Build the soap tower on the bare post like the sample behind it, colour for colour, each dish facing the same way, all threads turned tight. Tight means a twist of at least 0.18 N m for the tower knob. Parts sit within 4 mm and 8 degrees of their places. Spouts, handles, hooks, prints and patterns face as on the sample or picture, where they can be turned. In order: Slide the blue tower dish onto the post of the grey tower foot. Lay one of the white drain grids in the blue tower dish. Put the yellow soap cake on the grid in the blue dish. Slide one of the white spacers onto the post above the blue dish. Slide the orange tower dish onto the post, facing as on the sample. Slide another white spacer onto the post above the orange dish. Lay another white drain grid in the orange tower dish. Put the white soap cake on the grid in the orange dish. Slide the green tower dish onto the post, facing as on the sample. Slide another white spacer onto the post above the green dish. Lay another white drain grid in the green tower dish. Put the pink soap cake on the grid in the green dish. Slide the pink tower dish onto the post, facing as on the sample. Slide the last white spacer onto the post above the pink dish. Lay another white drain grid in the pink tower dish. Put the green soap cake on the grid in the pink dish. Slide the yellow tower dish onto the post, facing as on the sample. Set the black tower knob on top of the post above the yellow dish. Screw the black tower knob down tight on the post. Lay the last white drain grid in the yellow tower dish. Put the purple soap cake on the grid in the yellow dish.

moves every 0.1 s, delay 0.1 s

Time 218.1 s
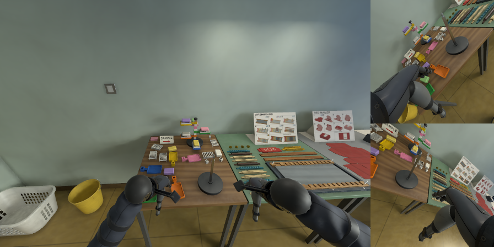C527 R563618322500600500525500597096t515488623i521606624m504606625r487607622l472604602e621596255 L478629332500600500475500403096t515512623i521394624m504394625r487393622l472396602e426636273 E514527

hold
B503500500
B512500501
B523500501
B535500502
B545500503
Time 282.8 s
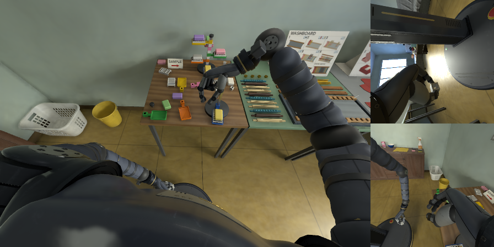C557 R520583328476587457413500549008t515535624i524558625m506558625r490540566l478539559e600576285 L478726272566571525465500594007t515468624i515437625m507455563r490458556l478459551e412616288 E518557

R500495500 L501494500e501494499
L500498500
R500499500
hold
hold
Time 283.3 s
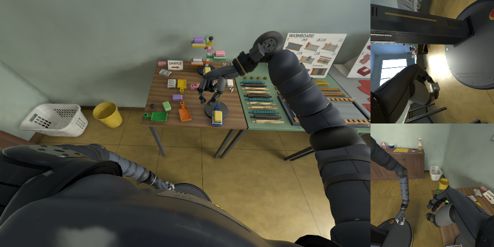C557 R520584328476587457413500549008t515535624i524558625m506558625r490540566l478539559e600577284 L478727272566571525465500594007t515468624i515437625m507455563r490458556l478459551e413617288 E518557

hold
R508500497501502499500t500499500i500501500m500501501 L500498501500496501500
R518501494502505499500 L499495502499492502500
R531502488504510498500 L498491502498487503500
R543502483505513497500 L498488504498481504500
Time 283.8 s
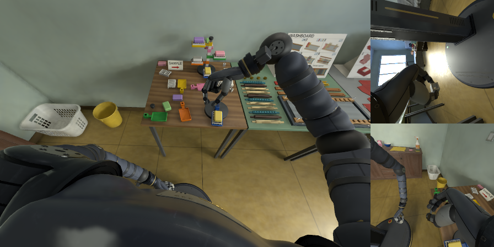C557 R530584325474589463419500558010t515535624i524559625m506559626r490540566l478539559e607578278 L477724273559573533452500588007t515468624i515437625m507455563r490458556l478459551e409615286 E518557

R553503480506515495500 L498485504497476505500
R558504478506517494500 L498483506496473505500
R560504477506518494500 L497483507495472505500
R560504477505518494500 L497483508495472504500
R560505478505518493500 L497483508495471504500
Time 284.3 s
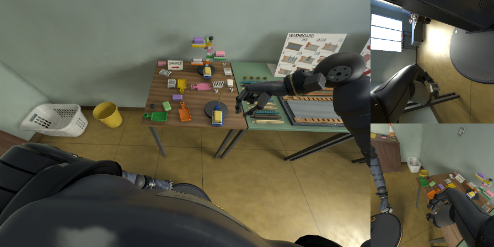C557 R561587314474595482442500581010t515534624i524559625m506559626r490540566l478539559e629576248 L475716278531582549416500554007t515468624i515437625m507455563r490458556l478459551e395611270 E518557

R560505478504518493500 L497483508495471503500
R560504478504518492500e519472431 L497483509494471502500
R559504478503518492500 L497483510494471502500
R559505478503518492500 L496483510494471501500
R560505479502518491500 L495483509493471501500
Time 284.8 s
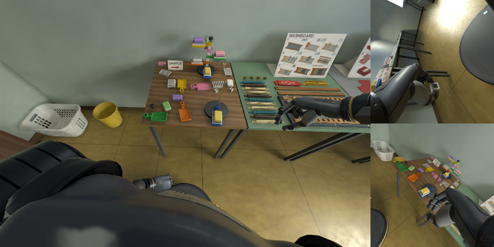C557 R593590303484599496472500596010t515534624i524559625m506559626r490540566l478539559e637561212 L472707283502588547400500503007t515468624i515437625m507455563r490458556l478459551e395610237 E518557

R560505479501518491500 L496482511493471500500
R558504480501518491500 L496480513493472499500
R552504482501517492500 L495474516490472497500e539499455
R544504484501514493500 L493466521488474496500
R532503489500510495500 L491456526486478494500
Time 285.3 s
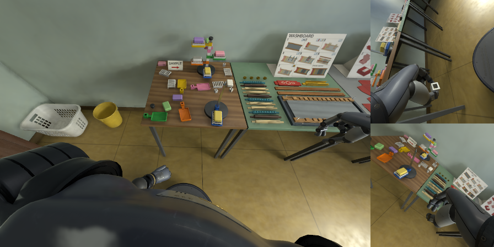C557 R621592293498600500501500600010t515534624i524559625m506559626r490540566l478539559e632539191 L468693291487596525411500455007t515468624i515437625m507455563r490458556l478459551e412610212 E518557

R521502494500506497500 L490450530484482491500
R510501498500503498500 L490446532483487489500e490508520
L490445532483491489500
L490445531484493489500
L490446531484494488500
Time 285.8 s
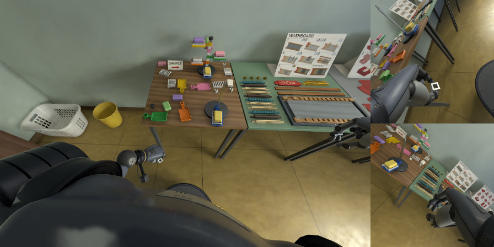C557 R625593292500600500505500600010t515534624i524559625m506559626r490540566l478539559e630536188 L464667305503600497421500438007t515468624i515437625m507455563r490458556l478459551e407613222 E518557

L490446530485494488500
L491445530485494488500e486506547
L494445528486495488500
L496444526487496488500
L498443523489497489500
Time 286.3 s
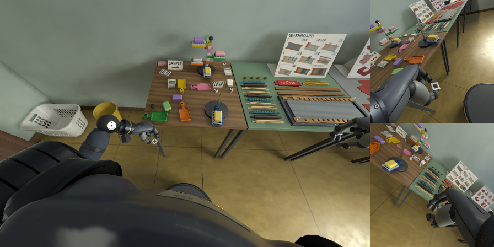C557 R625593292500600500505500600010t515534624i524559625m506559626r490540566l478539559e630536188 L460634320528592471428500430007t515468624i515437625m507455563r490458556l478459551e399616248 E518557

L500442521490498490500
L503442519490499490500
L505442518491499491500e497491548
L506442517492499492500e498488548
L507442516492500492500e498484547
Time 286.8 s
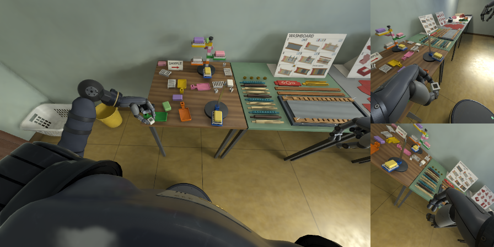C557 R625593292500600500505500600010t515534624i524559625m506559626r490540566l478539559e630536188 L463605329542581459430500429007t515468624i515437625m507455563r490458556l478459551e395611273 E518557

L507445514492500492500
L506450513493500493500
L504463509495500495500
L503476506497500496500
L502489503
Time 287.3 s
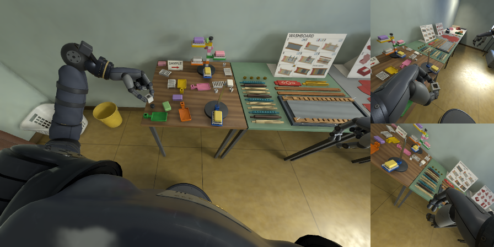C557 R625593292500600500505500600010t515534624i524559625m506559626r490540566l478539559e630536188 L466582334550571450429500429007t515468624i515437625m507455563r490458556l478459551e395602291 E518557

L500496501
hold
hold
L500501500 B501500500
B506500500
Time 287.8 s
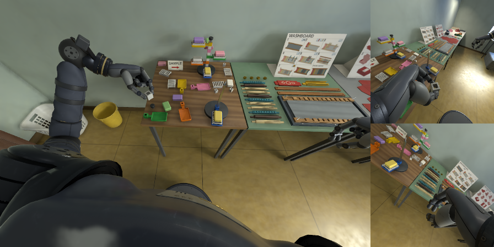C557 R625593292500600500505500600010t515534624i524559625m506559626r490540566l478539559e630536189 L466581334550571450429500429007t515468624i515437625m507455563r490458556l478459551e395602291 E518557

B516500500
B528500500
B540500500
B549500500
B557500500
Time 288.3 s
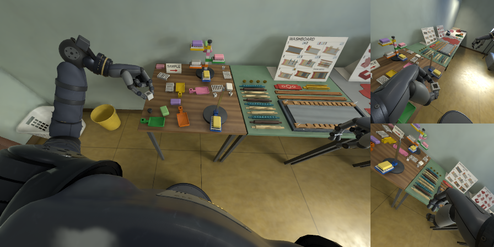C557 R625593292500600501505499600010t515534624i524559625m506559626r490540566l478539559e630536189 L466581334550571451430500429007t515468624i515437625m507455563r490458556l478459551e395602291 E518557

Lt501480493r500499499 B562500500
B565500500
B566500500
B565500500
B562500500
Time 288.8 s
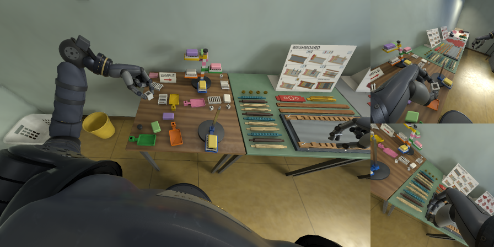C557 R625593292500600500505500600010t515534624i524559625m506559626r490540566l478539559e630536188 L466581334550571450430500429007t514468624i515437625m507455563r490457556l478459551e395602291 E518557

B556500500
B548500500
B538500500
B528500500
B516500500
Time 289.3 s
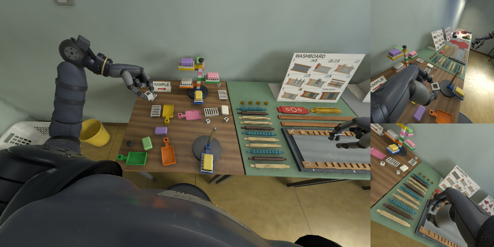C557 R625593292500600500505500600010t515534624i524559625m506559626r490540566l478539559e630536187 L466581334550571450429500429007t514468624i515437625m507455563r490457556l478459551e394602289 E518557

B506500501
B500500508
B499500520
B500500533
B500500543
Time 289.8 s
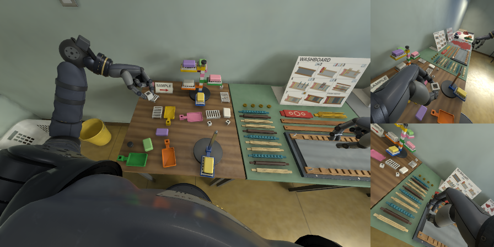C557 R625593292500600501505499600010t515534624i524559625m506559626r490540566l478539559e630536187 L466581334550571451429500429007t514468624i515437625m507455563r490457556l478459551e396602293 E518557

R499500503 L499501502 B500500552
B500500561
R499499499 B500500568
R499500500 L499500499500499500500 B500500573
L499500500 B500500577
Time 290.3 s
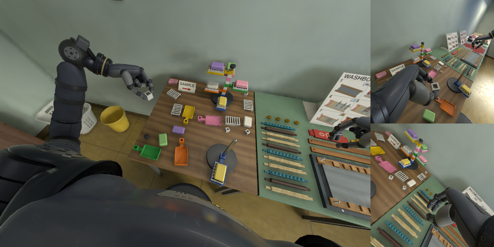C557 R625593293500600501505500600010t515534624i524559625m506559626r490540566l478539559e631537189 L466581334550571451430500429007t514468624i515437625m507455563r490457556l478459551e395602291 E518557

B500500579
B500500579
B500500578
B500500575
B500500571
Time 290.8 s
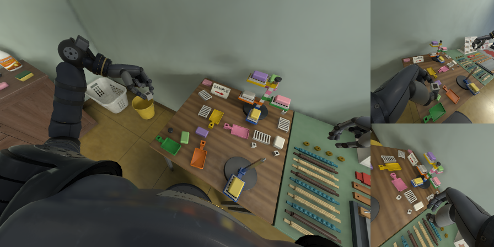C557 R625593293500600500505500600010t515534624i524559625m506559626r490540566l478539559e631537189 L466581334551571451430500428007t514468624i515437625m507455563r490457556l478459551e395602291 E518557

B500500564
B500500556
Lt503480493 B500500546
B499500536
R501500499 L501500500500501500500 B499500524
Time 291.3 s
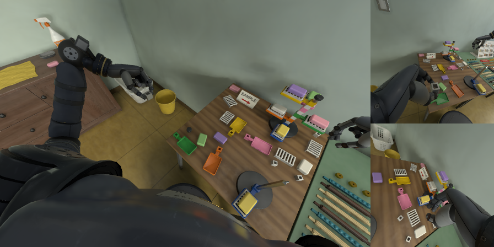C557 R625593293500600500505500600010t515534624i524559625m506559626r490540566l478539559e631537189 L466581334551571451430500428007t514468624i515437625m507455563r490457556l478459551e395602290 E518557

R501500498 B500500513
L502499500
R501500499
L501500500
hold
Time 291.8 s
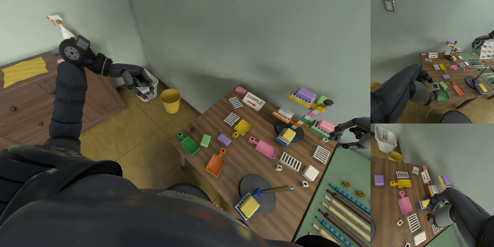C557 R625593292500600500505500600010t515534624i524559625m506559626r490540566l478539559e630536188 L466581334550571450430500429007t515468624i515437625m507455563r490457556l478459551e395602291 E518557

hold
hold
hold
L511500496
L524500491500501500500
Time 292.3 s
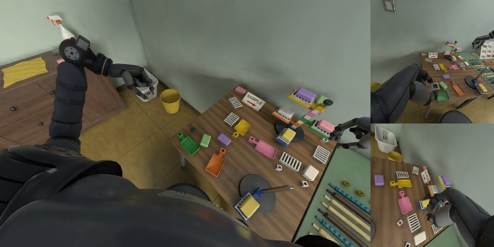C557 R625593292500600500505500600010t515534624i524559625m506559626r490540566l478539559e630536188 L468581334550571450429500429007t515468624i515437625m507455563r490457556l478459551e395602291 E518557

L540500486
L552500482500501500500
L559499480500502500500e526507522
L561499479e534508525
L562500478500501500500e539508525
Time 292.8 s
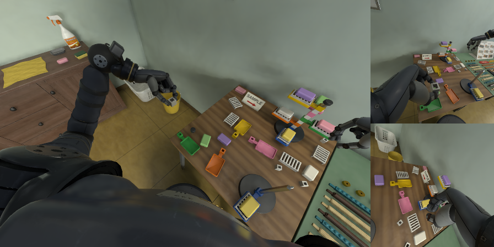C557 R625593292500600500505500600010t515534624i524559625m506559626r490540566l478539559e630536188 L494581324548571449427500431007t515468624i515437625m507455563r490457556l478459551e406605301 E518557

L562500478500502499500e544507525
L562499478e549506523
L562499478500501500500e553505521
L562499478500501500500e556503517
L562500478500501500500e557502512
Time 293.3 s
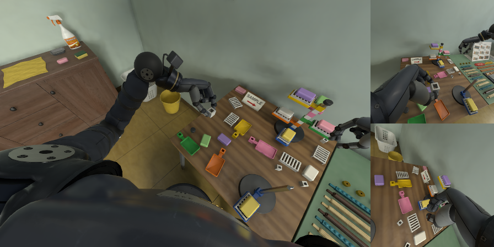C557 R625593292500600500505500600010t515534624i524559625m506559626r490540566l478539559e630536188 L527581312546571447425500434007t515468624i515437625m507455563r490457556l478459551e433607313 E518557

L561501476500501499500e556501507
L559502472500502499500e553499504
L557504468e541488510
L554506464500501500500e530476518
L548510459501501500500e532480512
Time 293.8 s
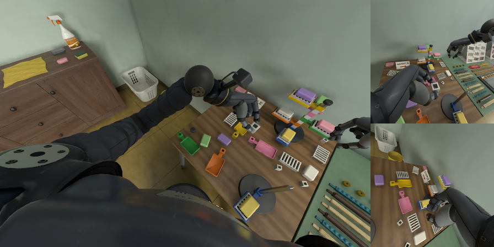C557 R625593292500600500505500600010t515534624i524559625m506559626r490540566l478539559e630536188 L558583296545571445423500437007t515468624i515437625m507455563r490457556l478459551e457602319 E518557

L544512455500501500500e540494497
L540514450500501500500
L535515447500501499500e538502485
L529519448500501499500e528490497
L523523455500501500500e522479506
